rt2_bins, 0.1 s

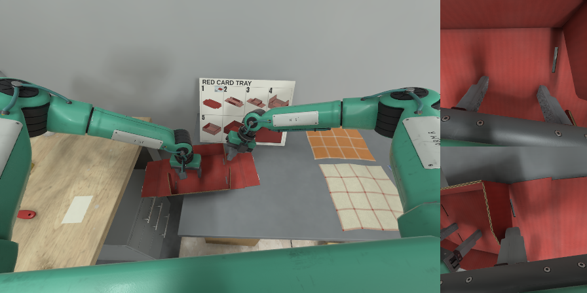R 568 -82 919, -11 43 -89, -1 -90 -44, 0. L 524 96 875, 1 0 -100, 16 99 0, 76. Base. Head -4 50. Camera 131 -6 1526, 63 -5 -77, -8 -100 0

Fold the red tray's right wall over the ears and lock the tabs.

0 126 115 128 134 126 128 255 129 127 130 128 128 128 79 128 128 128 128 128
